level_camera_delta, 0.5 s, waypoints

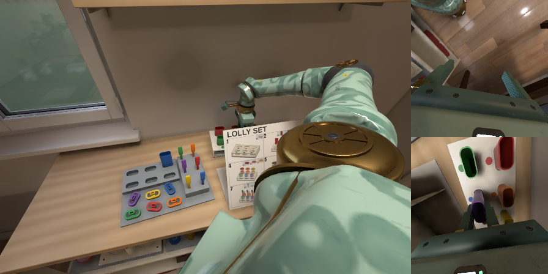R 161 497 570, -1 100 0, -12 0 99, 24. L -470 617 -275, 0 100 0, -58 0 -81, 110. Base. Head -54 43. Camera 1416, 0 68 73, 100 0 0

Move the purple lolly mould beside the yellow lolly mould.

R568462508500500500476 L500500500 B500500500 E500500
